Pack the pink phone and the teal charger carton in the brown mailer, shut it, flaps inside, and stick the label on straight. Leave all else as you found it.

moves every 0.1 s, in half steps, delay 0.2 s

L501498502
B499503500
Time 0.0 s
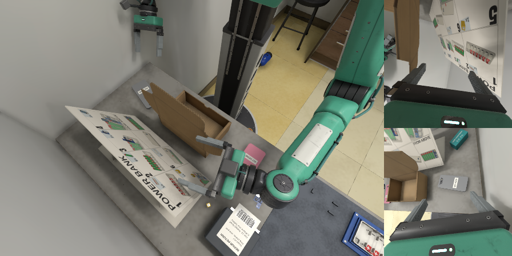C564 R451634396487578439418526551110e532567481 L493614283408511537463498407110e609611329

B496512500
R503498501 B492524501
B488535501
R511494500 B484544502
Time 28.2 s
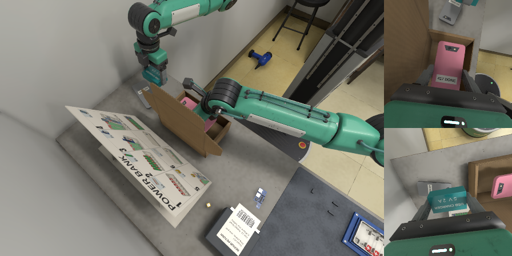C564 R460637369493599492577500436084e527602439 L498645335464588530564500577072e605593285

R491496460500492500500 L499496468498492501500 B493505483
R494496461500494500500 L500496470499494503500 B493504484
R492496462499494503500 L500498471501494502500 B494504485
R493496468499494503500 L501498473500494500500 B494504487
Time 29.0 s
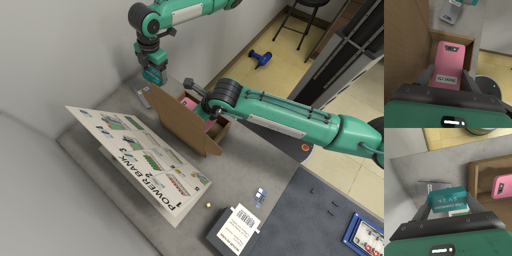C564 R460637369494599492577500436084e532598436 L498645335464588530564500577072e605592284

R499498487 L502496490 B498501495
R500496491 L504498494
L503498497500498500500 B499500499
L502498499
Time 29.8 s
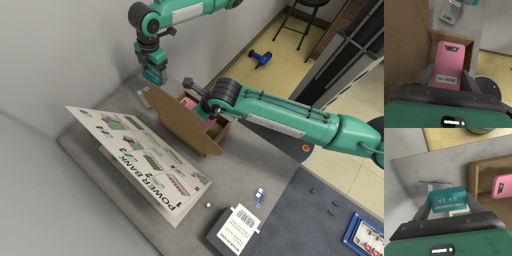C564 R460637369493599492577500436084e533597435 L498645335464589530564500577072e604592284

L501518497
L499542494501502502500
L500562496
L501568497
L502566499
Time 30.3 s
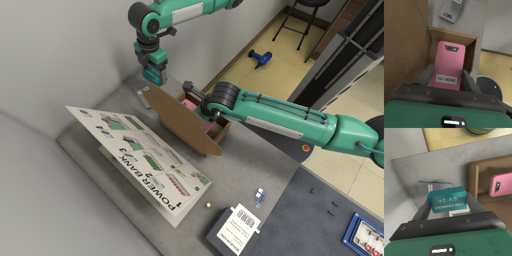C564 R460637369493599492577500436084e533597435 L497650334464588530564500577072e604593285

L504558498500500500500
L504542500
L504530500500500500517
L502516499
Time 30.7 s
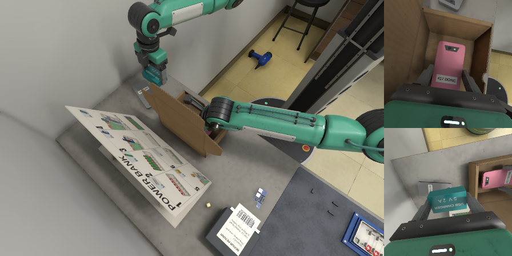C564 R460637369493599492577500436084e533597435 L497664334464588530564500576072e604595290

hold
hold
hold
hold
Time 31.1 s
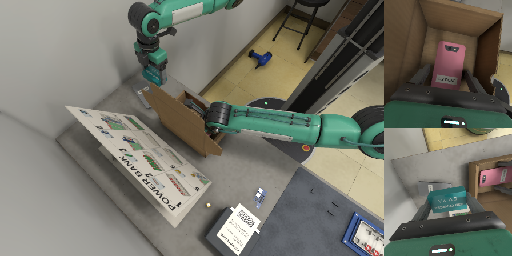C564 R460637369493599492577500436084e533597435 L497669334464588530565500576089e603596292

hold
hold
L504496498
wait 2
L503498501
hold
L503494501
L505478498
L511458495
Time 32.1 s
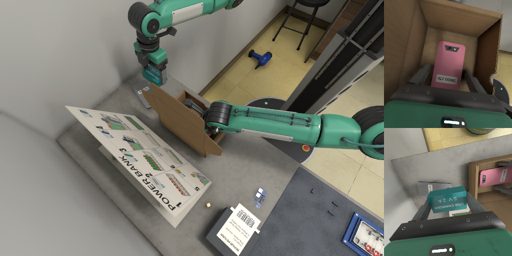C564 R460637369493599492577500436084e533597435 L497668334464588530564500576089e604596292

L516430493
R505496498 L522410490501498502496
R518498486 L527400486502494505500
R535502469 L533402485506486508496
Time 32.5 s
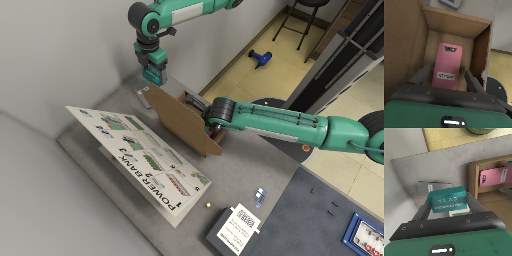C564 R460637369494599492577500436084e533597435 L499660333464588530564500576089e606595287

R558506448 L541404480509470511500
R575508432 L551406473508456512496
R584510423 L560402462502450499500
R586512423 L562400453494452481496
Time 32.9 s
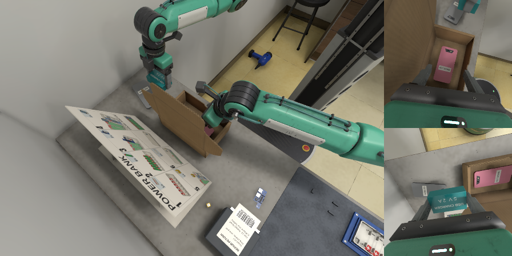C564 R466638363494599492577500436084e536599432 L505639330456585528555500584081e616596278

R585512421 L551406438486472464500
R582516424 L535418426484496454496
R573528428 L508446415487524462500
R560544438 L488474413492546477496
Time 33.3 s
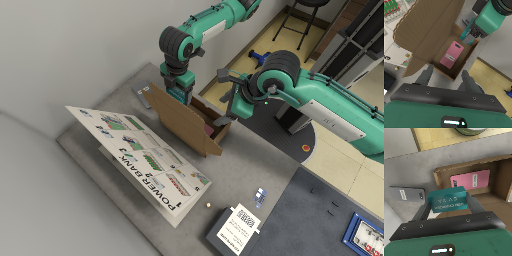C564 R485641346493599492577500436084e544603424 L518619320459590511527500596073e620594273

R535562460 L479494424498550490500
R512574482 L477504443500542500496
R499570494 L481508462502530504500
R497556499 L488504477502520504496
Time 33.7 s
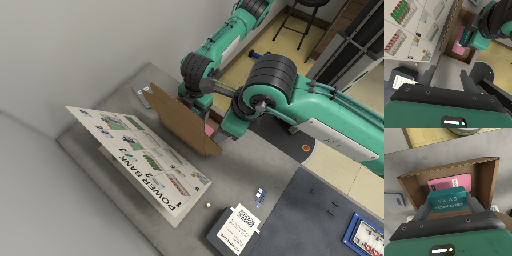C564 R497650333493599492577500436084e551606416 L516612302479597513551500586065e612582263

R498540501 L493500490
R501528502500500500518 L498498496500502500496
R501512502
R501502502 L501498502498500501496
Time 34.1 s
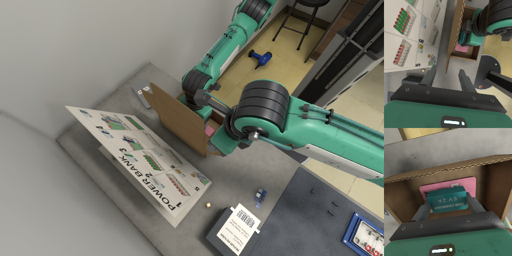C564 R496664332494599492577500436084e552606414 L513614296480596517565500576057e612579261

hold
L502498504500500500496
hold
L503498501500500500495
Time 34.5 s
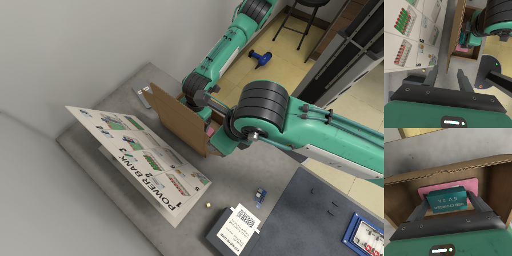C564 R496666332494600492577500436102e552606414 L513614296480597517565500576049e612579261

hold
hold
hold
hold
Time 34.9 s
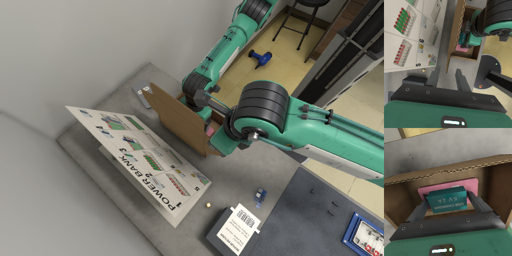C564 R496666332494600492577500436102e552606414 L513614296480597517565500576040e612579261

L500498504
R500498504
hold
R501498502 L502498504
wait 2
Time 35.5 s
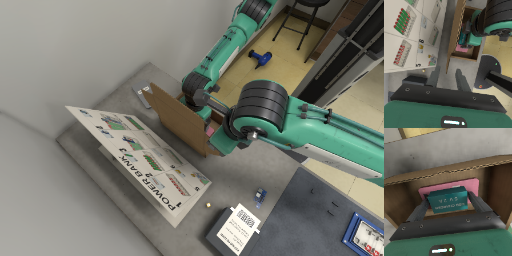C564 R496666332494600492577500436102e552606414 L513614296480597517565500576040e612579261

R505476507
R508452512
R508424518
R506404524498496501491
R492400527495482504500
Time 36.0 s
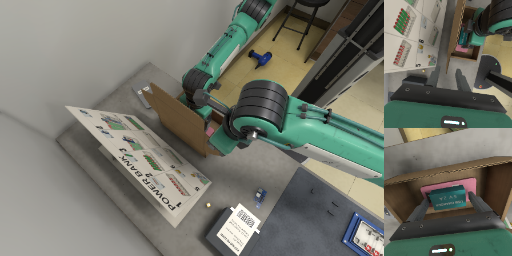C564 R497661333494599492577500436102e553606416 L513614296480597517565500576040e612579261

R473404534493468505481
R449406542491454504500
R431406546487446506477
R420408546486444504500
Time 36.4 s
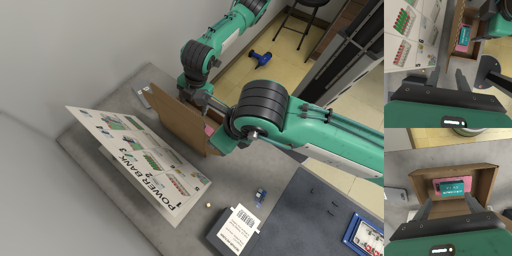C564 R495641339492599488584500446077e548606423 L513614296480597517565500576040e612579261

R416412542486444504483
R418426523490440502500
R425444503494434501500
R438464488497432499500
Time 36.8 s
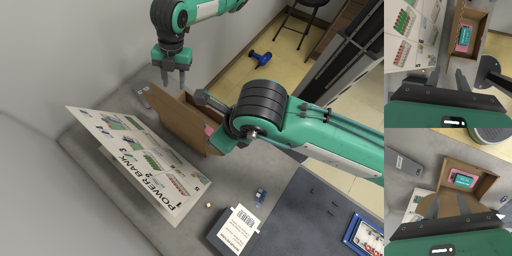C564 R478621348496597476599500484040e533597433 L513614296480597517565500576040e612579261

R452484480500432500500
R463494477500434500500
R471498480498436501500
R477500484499442503500
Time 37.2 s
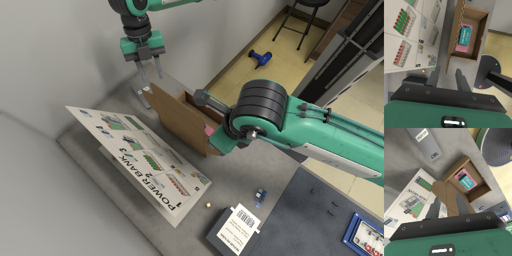C564 R464614346509596475594499533040e519583429 L513614296480597517565500576040e612579261

R484500488501452502500 L503498501
R490500491501466502500
R494500496501478502500
R499500498
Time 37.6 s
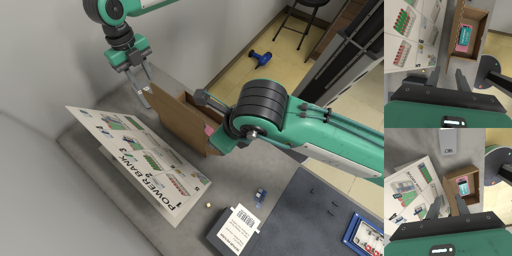C564 R458614342519596481572499569040e512574420 L513614296480597517565500576040e612579261

R500496500498496501500
hold
hold
R507512495500500500497 L499512503500500500497
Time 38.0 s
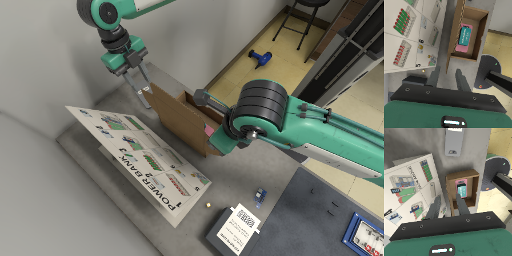C564 R457614341520597483564500577040e511571418 L513614296480597517565500576040e612579261

R509526491500500500496 L496526506
R511536491 L495536509
R510536493 L494538507
R511536495 L496536506
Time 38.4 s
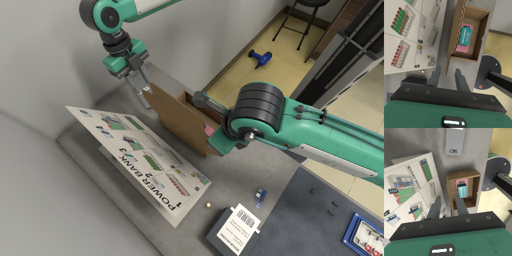C564 R458617340520596483564500577036e512572417 L512617297480597517565500576037e612580262

R511530495 L498530505
R507516497 L498516505
hold
L503498501
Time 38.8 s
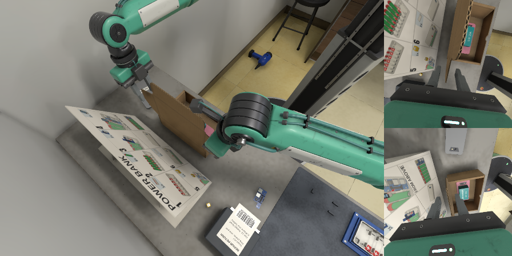C564 R460625339520596483564500577036e514574416 L511625298480597517565500576037e611582264

R503498501500500500464 L503498501500500500463
hold
R503496501
hold
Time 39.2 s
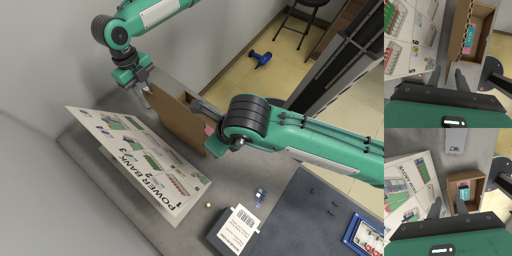C564 R460626339520596483564500577026e514575416 L511626298480597517565500576031e611583265

hold
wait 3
R503494501
hold
hold
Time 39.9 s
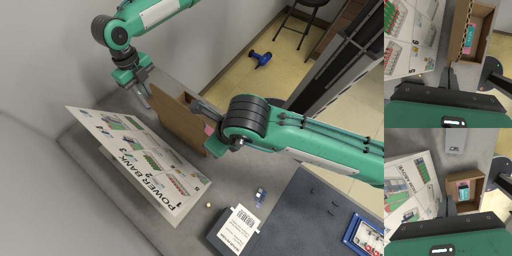C564 R460626339520596483564500577002e514575416 L511626298481597517565500576002e611583265

hold
R503496503500508500500 L503498503500492500500
R506496504500516500500 L504498505500484500500
R509496505500528500500 L505498507498472501500
R510496507500538500500 L506498508498462501500
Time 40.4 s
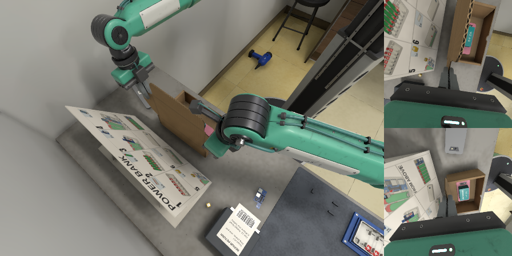C564 R460625339520597483566500575002e514575416 L511625298480597517563500578002e612583265

R512498508500548500500 L508498512500452500500
R514498507500556500500 L508500514500444500500
R516498506500560500500 L506500515500440500500
R515498504500560500500 L504498514500440500500
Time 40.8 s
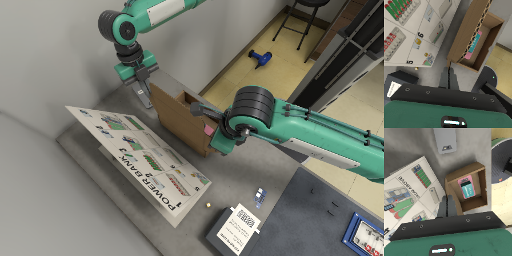C564 R461625340514597478583500555002e517580421 L512625300476597511540500592002e613586267

R515498504500560500500 L502500514500440500500
R517498503500560500500 L503500516498440501500
R519498503498558501500 L504500518497440503500e486516537
R519498504495558502500 L504500518495440504500
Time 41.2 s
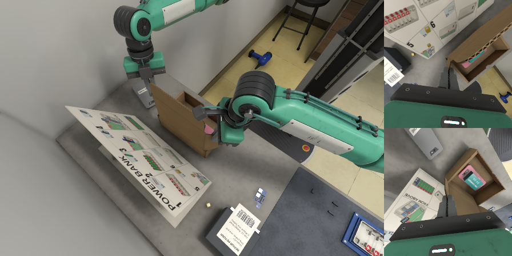C564 R464625341503596474599501514002e523587425 L512625303474596499497500600002e613591274

R522500506493558503500 L504502518492442508500
R523502507489558505500e552542503 L505504522492444512500
R524504509481556506500 L507506525488444516500
R527508512475552509500 L511510526486448522500
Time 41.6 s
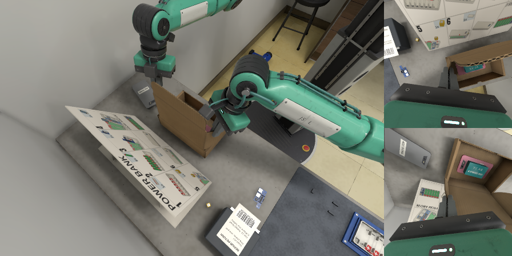C564 R468626342489595471596502471002e531595428 L512626306474595485455502589002e611595282

R529512516471544513500 L515514528481456526500
R529516520468532516500 L519518529476468530500
R526518524468518521500 L523522527472482530500
R525520526467508525500 L524524524469492529500
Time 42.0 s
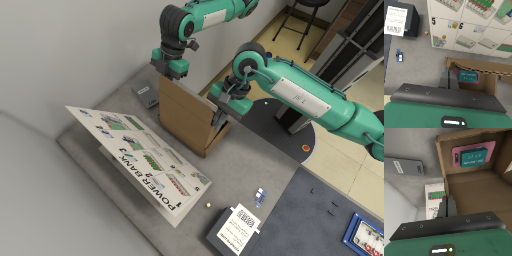C564 R473628344470588463578500437002e547606433 L514628312469588464425500566002e613601293

R522524525468502527500 L522528521468498527500e527514506
R519528522470500526500 L522530519468500527500e523510503
R518530521470500526500 L521532517468500527500e519510509
R517532519467500525500 L521534517467500525500e515510515
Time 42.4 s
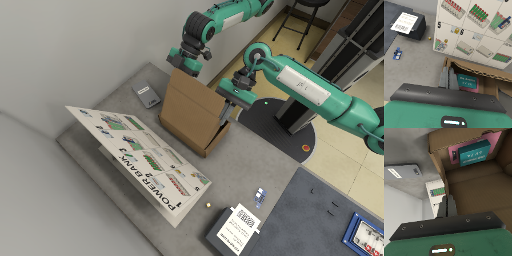C564 R478632349452569446573496431002e565613447 L518632318455570444420496560002e619606297

R516534517467500525500 L519536513467500525500e510510517
R514536516470500526500 L516538512468500527500e505508522
R510538513470502526500 L513538510468500527500e500508524
R509536509473500523500 L512536508469498525500e493506529
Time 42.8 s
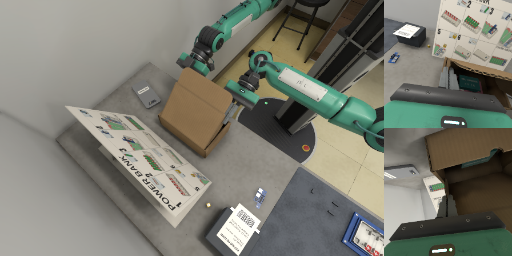C564 R481639353441543432574495433002e578614458 L521639322443544431421495561002e623608299

R506528508479500516500 L511528504478498519500
R505520507485500511520 L507520501484500514520
R503512503
R504504498498500501500 L504504498496500502500
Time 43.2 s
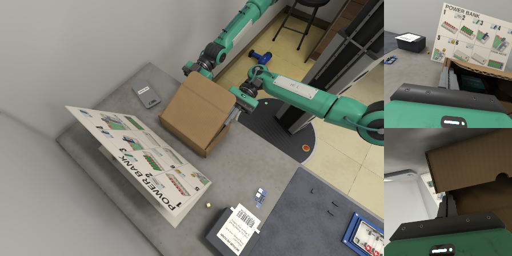C564 R483646355436518426575494434002e578612463 L523647324438519424422494562002e622609305

hold
hold
L502498499
hold
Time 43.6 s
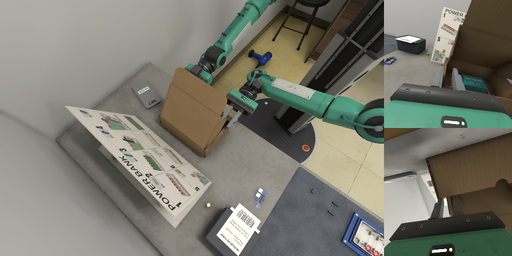C564 R483648356435514425575493434022e578612464 L523648324437514423422494562022e622609306

R502498499
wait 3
R502500499
L503498497
hold
hold
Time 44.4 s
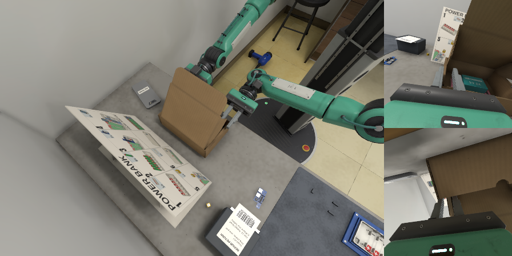C564 R483648356435514425575493434022e577612463 L523648324437514423422494562022e622609306

hold
R517494514 L516494517
R533490531 L532492532502500499500
R548480544506498499500 L545488533507500495500
R553468546515494500500 L549484516513500485500
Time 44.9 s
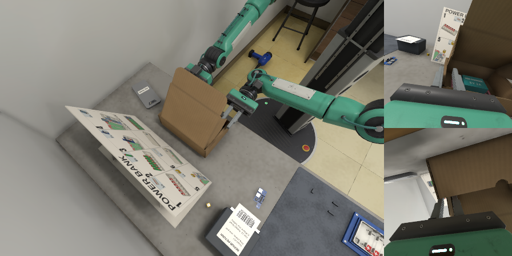C564 R484648356435514425575493434022e578612465 L524648325437514423422494562022e622610306

R559450539530486500500 L547482483525502473500e544500450
R560434528543480498500 L545480454537504464500e548492426
R558422513554474498500 L543478435542506457500e552484416
R556418499559472496500 L537476431542512453494e545476414
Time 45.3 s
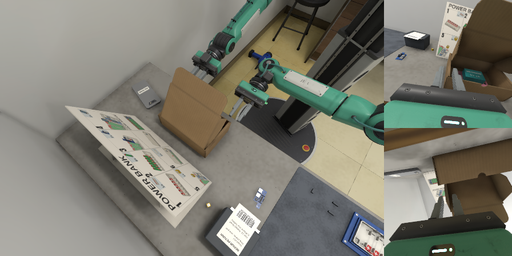C564 R495641366439523424578501438022e587608477 L534645328439529426422496562022e630611302

R544422476562472497500 L506480430533528457500e525462404
R528430455562470497500 L468486427525546463494e501446394
R516434438564470496500 L443490425519556468500e483434394
R512436433562472497500 L433492429516560471496e473426400
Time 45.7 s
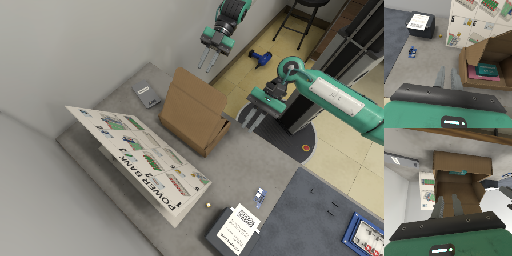C564 R506625366454555430588521458022e577603485 L540640314448566447430501571016e639606283

R508440433556474497500 L433492433513562475500e466422412
R503446437547478497497 L434492440513564475495
R500458452534484498497 L429498464510566478500
R499472468522488499500 L423506488505566482500
